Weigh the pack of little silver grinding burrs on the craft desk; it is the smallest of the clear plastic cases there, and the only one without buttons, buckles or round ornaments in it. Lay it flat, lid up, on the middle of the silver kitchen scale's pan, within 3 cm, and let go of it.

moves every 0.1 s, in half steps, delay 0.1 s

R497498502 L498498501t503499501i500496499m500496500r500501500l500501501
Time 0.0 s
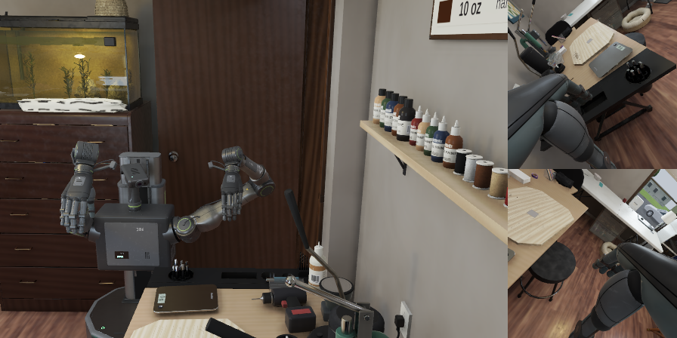C515 R357652624500600500501500400114t518487647i525624648m505625649r485625645l467623622e322663693 L474675714500600500499500600114t518513647i525376648m505376649r485375645l467377622e511670799

Lt500491501i502492497m500483496r500512502l500511506
Lt499491501i503493497m500483495r499517503l496515507
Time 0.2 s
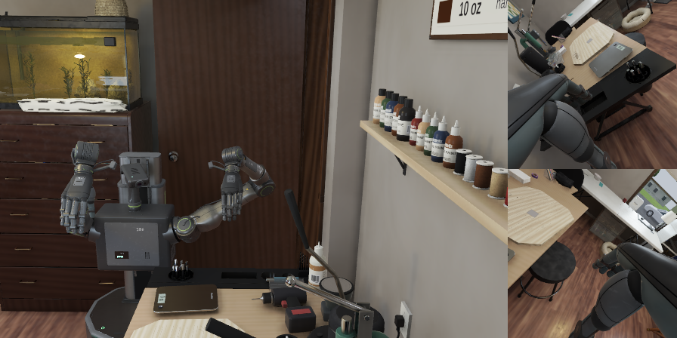C515 R357652624500600500501500400114t518487647i525624648m505625649r485625645l467623622e322663693 L474675714500600500499500600114t519511647i525375648m505373649r485376645l467378623e511670799

R498498504 Lt498493500i503493497m500483494r496518502l496515506
Li502493497m500487495r496518501l497516505
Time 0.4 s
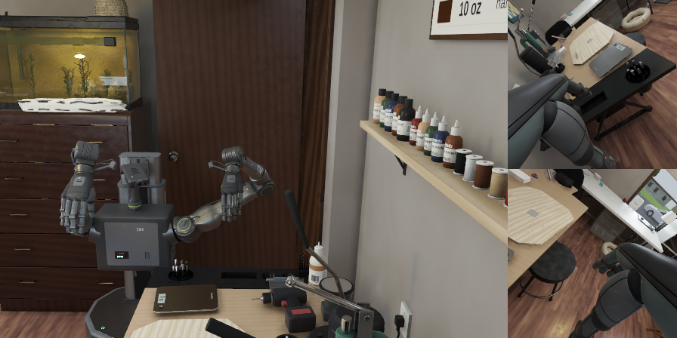C515 R357652624500600500501500400114t518487647i525624648m505625649r485625645l467623622e322662693 L474675714500600500499500600114t518504648i527369646m505359645r484389647l464389628e511670799

Li501492496m500490497r498517500l498516504
Li501493496m500493498r501517499l499516503
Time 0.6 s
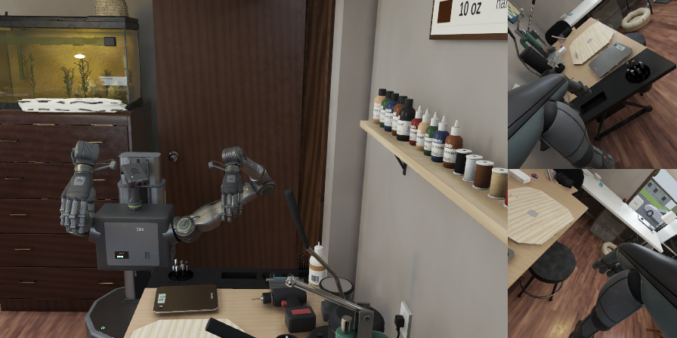C515 R357652624500600500501500400114t518487647i525624648m505625649r485625645l467623622e322663693 L474675714500600500499500600114t518502648i529364644m505351642r481400648l463399631e511670799

Li500493496m500494498r502517498l500516501
Li500493496m500494498r502516497l503515500
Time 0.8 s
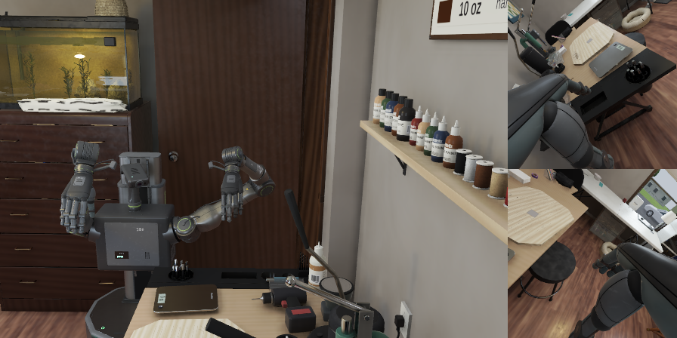C515 R357652624500600500501500400114t518487647i525624648m505625649r485625645l467623622e322663693 L474675714500600500499500600114t518502648i529363643m505346641r482411647l462410633e511670799

Li500493496m500495498r502516496l504514499
Li501493496m500495498r502516495l505514498
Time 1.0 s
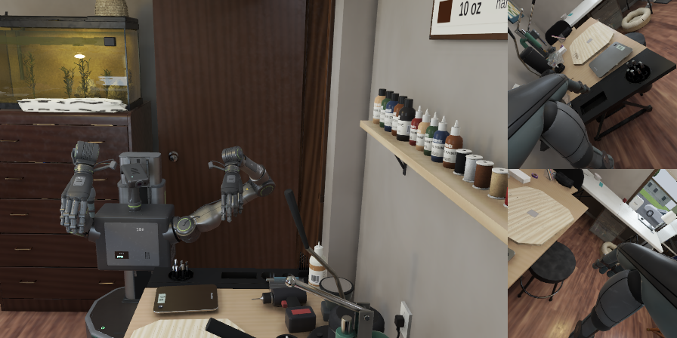C515 R357652624500600500501500400114t518487647i525624648m505625649r485625645l467623622e322663693 L474675714500600500499500600114t518503648i528360641m505342640r483422645l464420633e511670799

Lr502515494l505513497
Li501493496r502514493l506513496
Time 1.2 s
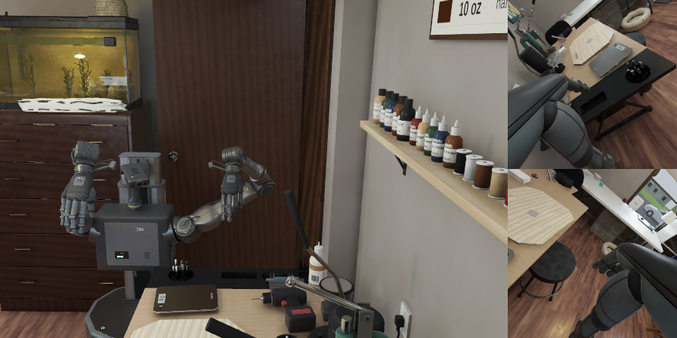C515 R357652624500600500501500400114t518487647i525624648m505625649r485625645l467623622e322663693 L474675714500600500499500600114t518503648i529356639m504339638r485432642l467429632e511670799

Li501494495r502514492l505513495
Li501494495r502513491l505513495
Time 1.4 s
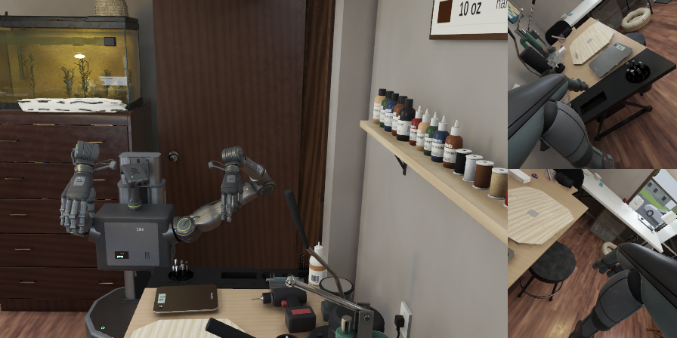C515 R357652624500600500501500400114t518487647i525624648m505625649r485625645l467623622e322663693 L474675714500600500499500600114t518503648i529353637m504338638r486441637l471437629e511670799

Li500494495r502513491l505512494
L498496504i500494495r501512490l505512493
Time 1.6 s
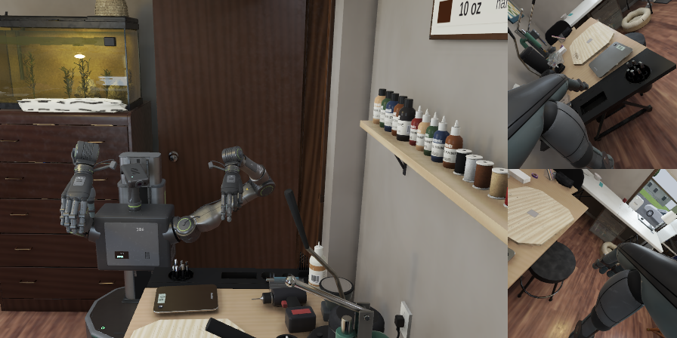C515 R357652624500600500501500400114t518487647i525624648m505625649r485625645l467623622e322663693 L474675714500600500499500600114t518503648i530352636m504338638r488450631l474446626e511670799

L496496505i500494495r501511489l505511492
Li501494495r502510489l505511492
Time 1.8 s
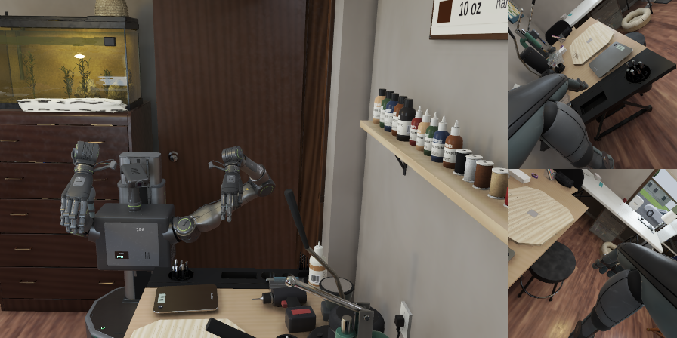C515 R357652624500600500501500400114t518487647i525624648m505625649r485625645l467623622e322663693 L474675714500600500499500600114t518502648i529351636m504338638r488458625l476453621e511670799

Li501494495r502509488l504507493
L497496502i501494495r501508488l504505494
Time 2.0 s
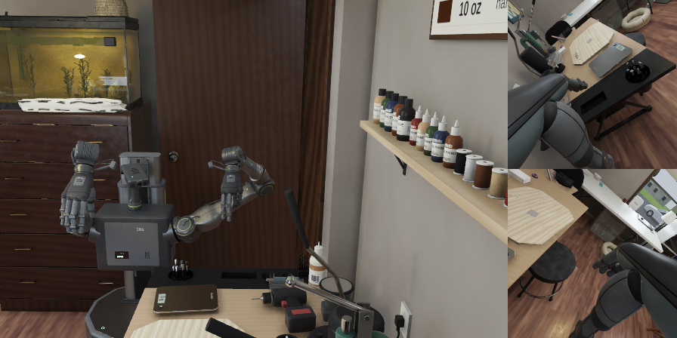C515 R357652624500600500501500400114t518487647i525624648m505625649r485625645l467623622e322663693 L473675714500600500499500600114t518502648i530350635m504338638r489464618l477460616e511670799

Li501494495r501507488l503502496
Li501494495r500505490l503501496
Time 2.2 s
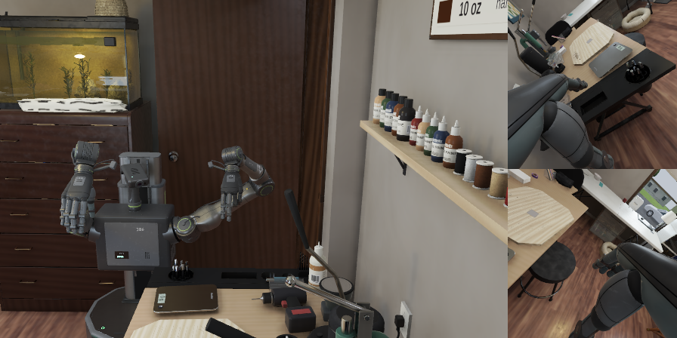C515 R357652624500600500501500400114t518487647i525624648m505625649r485625645l467623622e322663693 L473675714500600500499500600114t518502648i530348634m504338638r490469610l478464612e511669800

Li500494495r500503492l504501496
R498490501e503492500 L498490501i500494495r500501493l504501496e504494495
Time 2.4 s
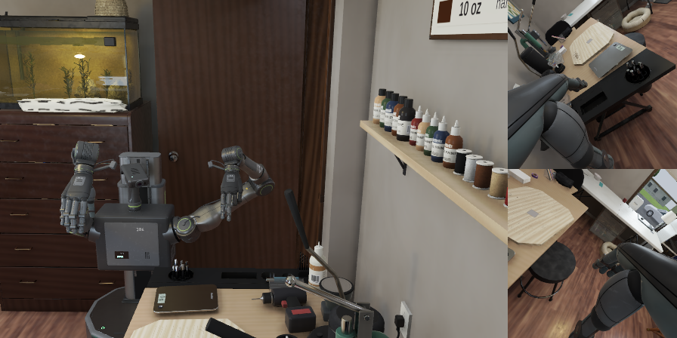C515 R357652624500600500501500400114t518487647i525624648m505625649r485625645l467623622e322663693 L473675714500600500499500600114t518502648i530347633m504338638r490472604l478466609e510669800

R498476501e503478500 L498476501i500494495r500500494l504500496e504480495
R498458504e501460502 L498458501i501494495r500500494l503500496e502462496
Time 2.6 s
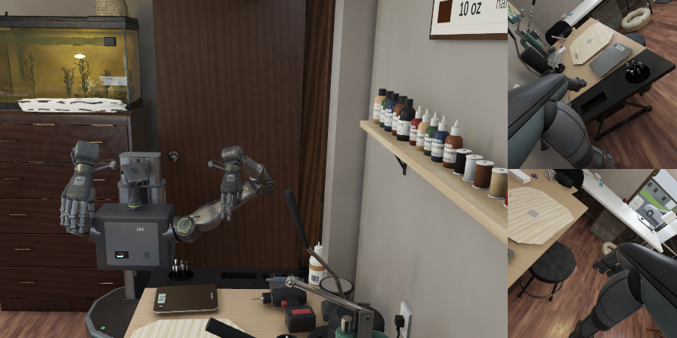C515 R357651624500600500501500400114t518487647i525624648m505625649r485625645l467623622e322662693 L473674714500600500499500600114t518502648i530345631m504338638r491472601l478467607e510669800

R496444505e503444508 L497444502i501494495r500500494l503500496e494444505
R497436502e505430514 L497436502i501494494r500500494l503500496e485432513
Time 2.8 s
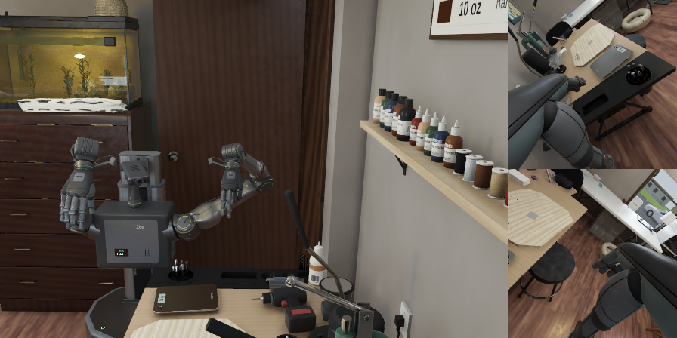C515 R357647624500600500501500400114t518487647i525624648m505625649r485625645l467623622e322659693 L474670714500600500499500600114t518502648i530341629m504338638r491472597l478467604e510665800

R497438502e505432514 L497436502i501495494r500499495l504500496e487434509
R497444502e504442505 L498442501i500495494r499499495l504500496e497446502
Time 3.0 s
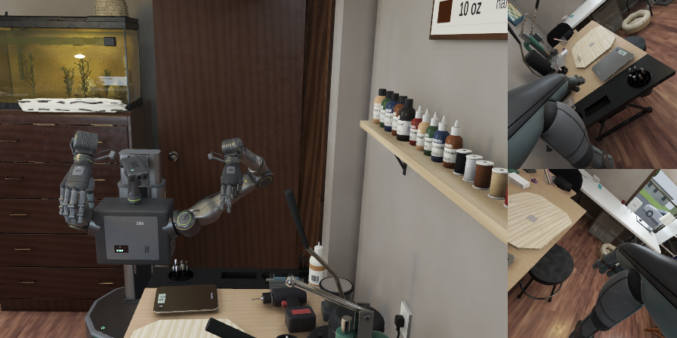C515 R357641624500600500501500400114t518487647i525624648m505625649r485625645l467623622e322653694 L473664714500600500499500600114t518502648i531339626m504338638r491471593l478468601e509659801

R498448501e504448502 L498446501r499498495l503500496e502450496
R498448501e503448500 L498448501i500494494r499498495l503500496e502450496
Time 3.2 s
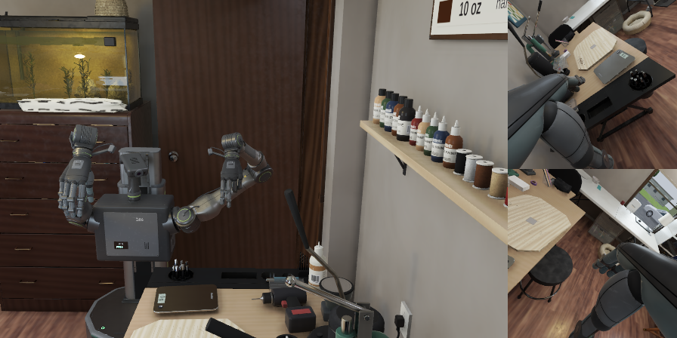C515 R357636624500600500501500400114t518487647i525624648m505625649r485625645l467623622e322647695 L473659714500600500499500600114t518502648i531338626m504338638r491470590l479468599e508653802

R498448504e503448500 L497446502r499498496l503499496e502450496
R498448504e502450499 L497446502i501495494r499498496l503499496e504452495
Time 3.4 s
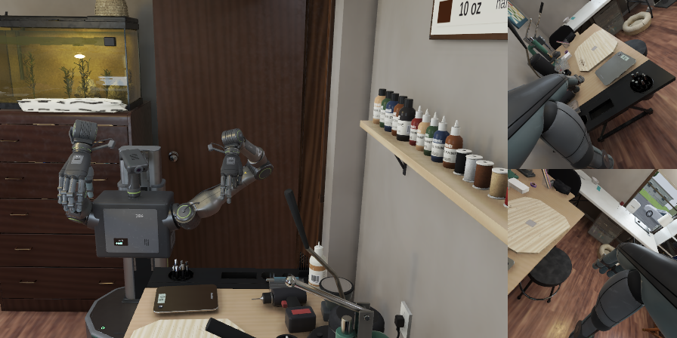C515 R357632624500600500501500400114t518487647i525624648m505625649r485625645l467623622e323642695 L473655714500600500499500600114t518502648i531336623m504338638r490469587l479469596e508649802

R498448504e502452499 L498448501i501495494r500498496l503499496e505454494
R498456504e501460494 L498454501i501495494r500498496l503500495e512464486
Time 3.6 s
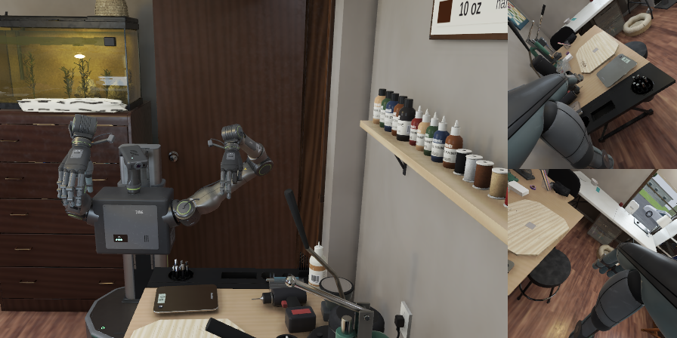C515 R357627624500600500501500400114t518487647i525624648m505625649r485625645l467623622e322638695 L473650714500600500499500600114t518502648i531334621m504338638r490468584l479468594e508644802

R498466504e499476486 L498466501r500498496l503499495e522480476
Li501495494r499497496l502499495e518494480
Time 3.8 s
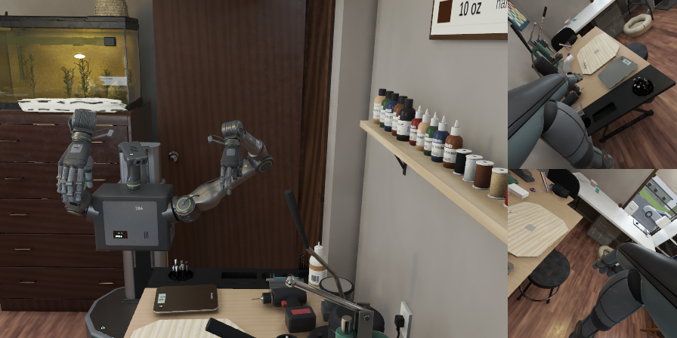C515 R357623624500600500501500400114t518487647i525624648m505625649r485625645l467623622e322634694 L473646714500600500499500600114t518502648i532332618m504338638r490466581l479468591e509640802

Li501495494r499497497l502499495
Lr499497497l502499495
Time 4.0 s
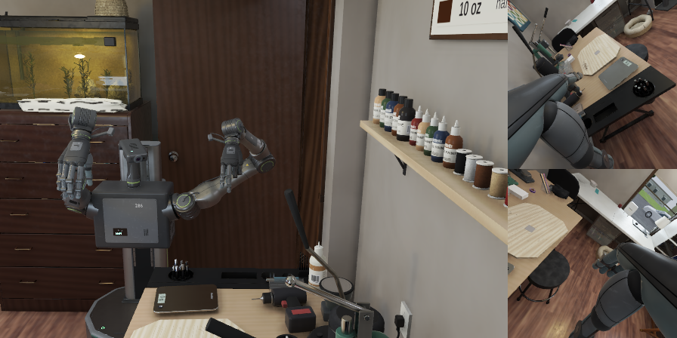C515 R357622624500600500501500400114t518487647i525624648m505625649r485625645l467623622e322633693 L473645714500600500499500600114t518502648i532329616m504338638r490464579l479468588e511639800

Li500499498r499497497l502499495
Lr499497497l502499495
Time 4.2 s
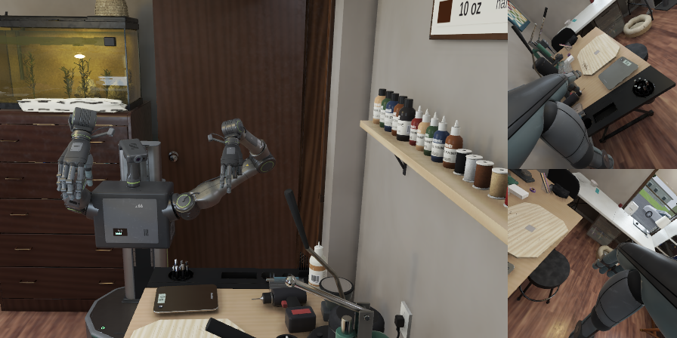C515 R357622624500600500501500400114t518487647i525624648m505625649r485625645l467623622e322633693 L473645714500600500499500600114t518502648i532327612m504338638r490463576l479467585e511639800

R497498502 Li500499498r499497497l502499495
Li500496495r499497497l502498496
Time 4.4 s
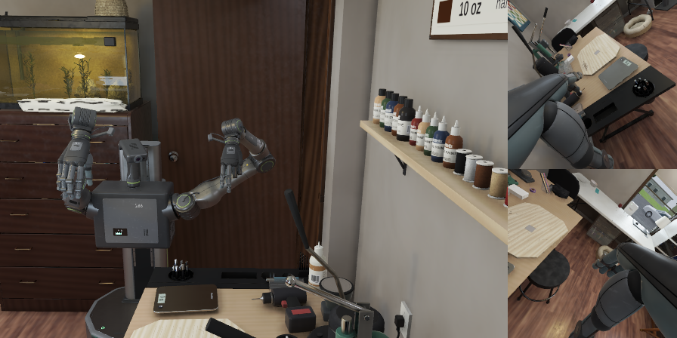C515 R357622624500600500501500400114t518487647i525624648m505625649r485625645l467623622e322632693 L473645714500600500499500600114t518502648i532330616m504338638r489460574l478466582e511639800

L498498501r499497497l501498496
L502500499i500497496r499496497l501498496
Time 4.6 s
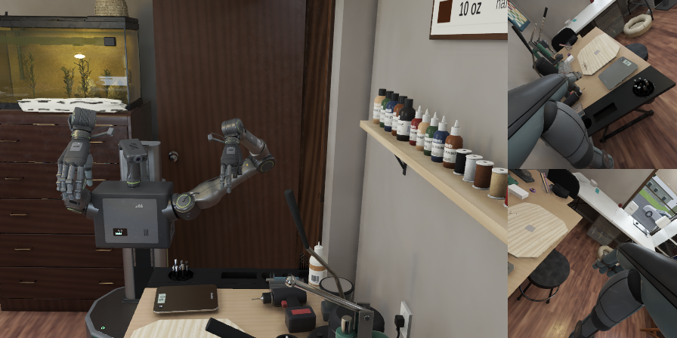C515 R357622624500600500501500400114t518487647i525624648m505625649r485625645l467623622e322632693 L473645714500600500499500600114t518502648i532327613m504338638r489458572l478465580e511639800

L507504493i500501500l501498496
L512508486i500502502l501498496
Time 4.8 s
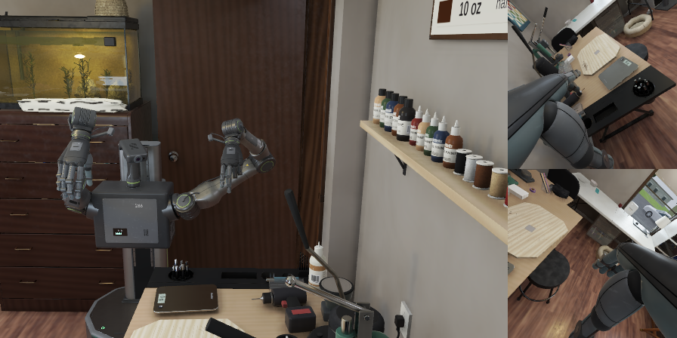C515 R357622624500600500501500400114t518487647i525624648m505625649r485625645l467623622e322632693 L474645714500600500499500600114t518502648i532326611m504338638r488456570l478464577e511639799

L518510480499500498500i500503503l501498496
L521514475499502498500i500502503l501498496
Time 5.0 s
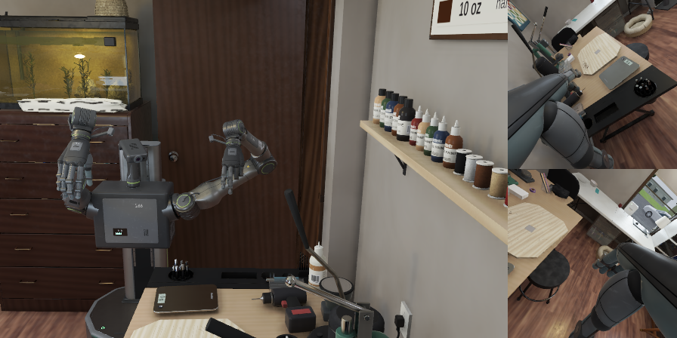C515 R357622624500600500501500400114t518487647i525624648m505625649r485625645l467623622e322632693 L475646712500600500499500600114t518502648i532327613m504338638r488455569l477463575e512641797

L522516469l500498496
L525522462499502498500l500498497
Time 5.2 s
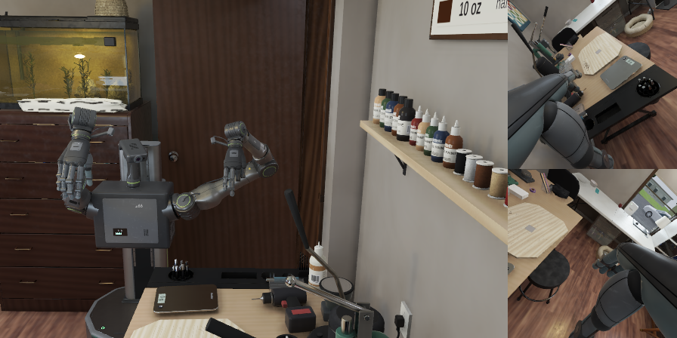C515 R357622624500600500501500400114t518487647i525624648m505625649r485625645l467623622e322632693 L477647710500600500500500600114t518502648i532329615m504338638r488455569l477462572e514643794

L524524458l500497497
L526528454l500497497e529556427
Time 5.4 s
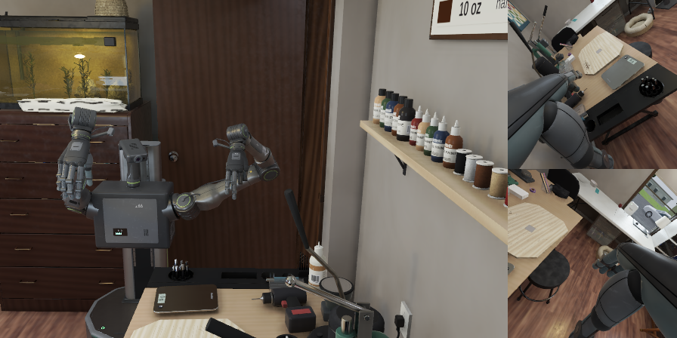C515 R357622624500600500501500400114t518487647i525624648m505625649r485625645l467623622e322632693 L480650706500600499500501600114t518502648i532329615m504338638r488455569l476461570e516646790

L524530451l500497497e527558421
L520532446l500497497e526564413
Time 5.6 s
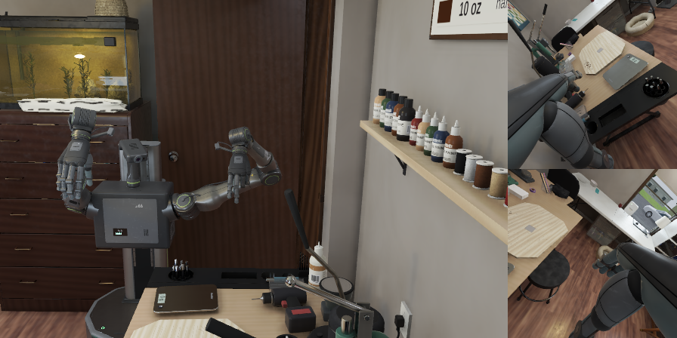C515 R357622624500600500501500400114t518487647i525624648m505625649r485625645l467623622e322632693 L482652701500600499500501600114t518502648i532329615m504338638r488455569l475459568e519650784

L519532444499500498500l500497497e518560418
L515534445
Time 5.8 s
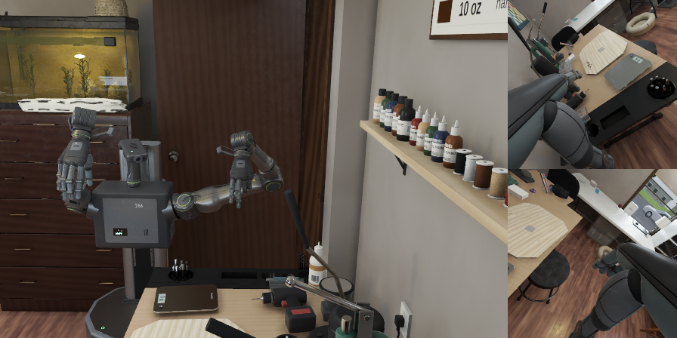C515 R357622624500600500501500400114t518487647i525624648m505625649r485625645l467623622e322632693 L485655696500600499500501600114t518502648i532329615m504338638r488455569l475457567e521656777

L512534445
L506534444
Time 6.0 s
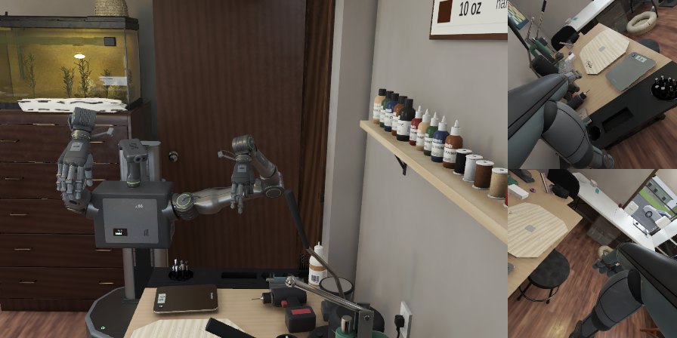C515 R357622624500600500501500400114t518487647i525624648m505625649r485625645l467623622e322632693 L486659691500600499500501600114t518502648i532329615m504338638r488455569l475455565e522661770

L503534446500498500500
L498532450
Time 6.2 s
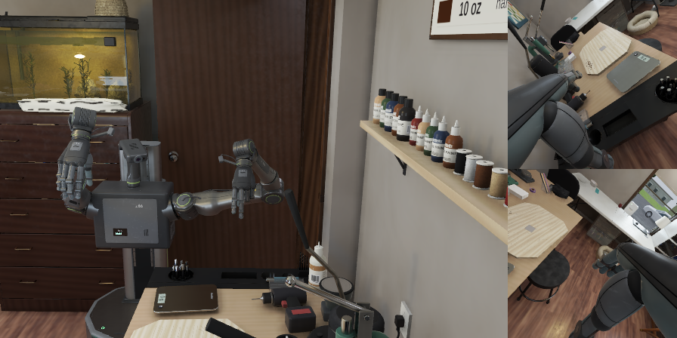C515 R357622624500600500501500400114t518487647i525624648m505625649r485625645l467623622e322632693 L487662685500600499500501600114t518502648i532329615m504338638r488455569l475455565e523666762

L497528455
L494524460
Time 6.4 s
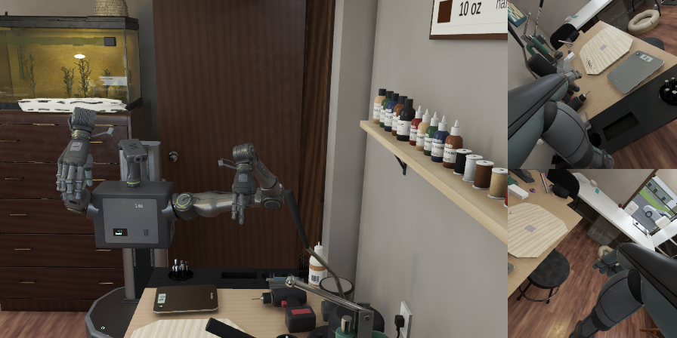C515 R357622624500600500501500400114t518487647i525624648m505625649r485625645l467623622e322632693 L487665681500600499499501600114t518502648i532329615m504338638r488455569l475455565e522671756

L494520467502500499500
L493516473
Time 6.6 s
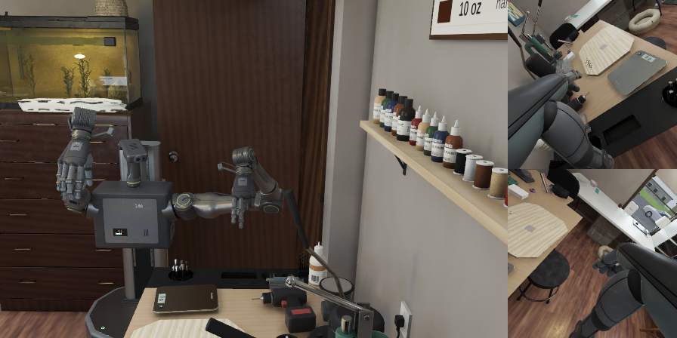C515 R357622624500600500501500400114t518487647i525624648m505625649r485625645l467623622e322632693 L487668677500600499499501600114t518502648i532329615m504338638r488455569l475455565e522674751

L495512479
L495508486
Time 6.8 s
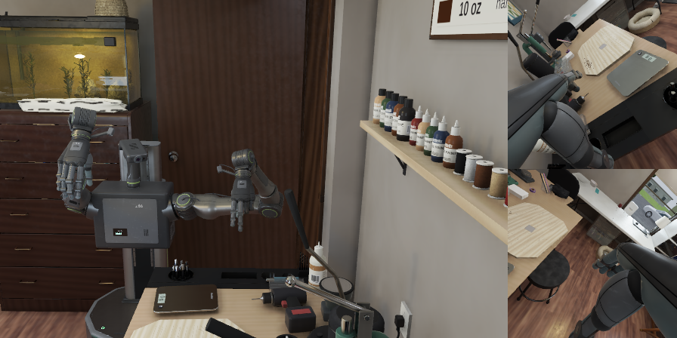C515 R357622624500600500501500400114t518487647i525624648m505625649r485625645l467623622e322632693 L486669674500600500499500600114t518502648i532329615m504338638r488455569l475455565e521677746

L495504494
hold
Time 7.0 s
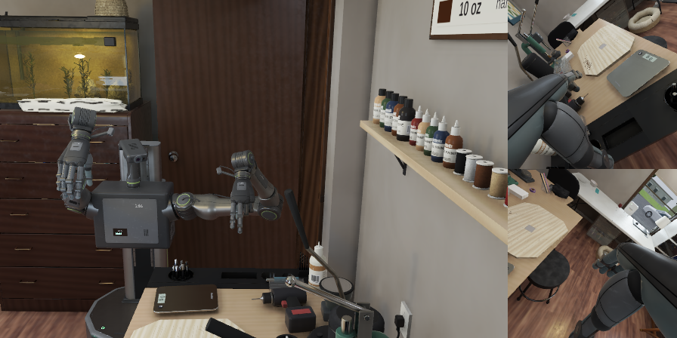C515 R357622624500600500501500400114t518487647i525624648m505625649r485625645l467623622e322632693 L486670673500600500499500600114t518502648i532329615m504338638r488455569l475455565e520678744

hold
hold
hold
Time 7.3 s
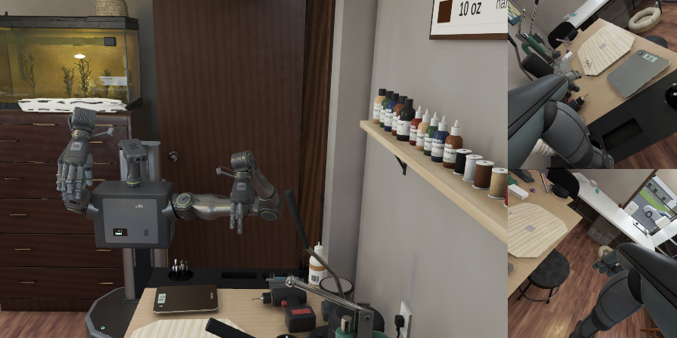C515 R357622624500600500501500400114t518487647i525624648m505625649r485625645l467623622e322632693 L486670673500600500499500600114t518502648i532329615m504338638r488455569l475455565e520679743

R497496502
R497494502
R498490504e503492500 Le503496508
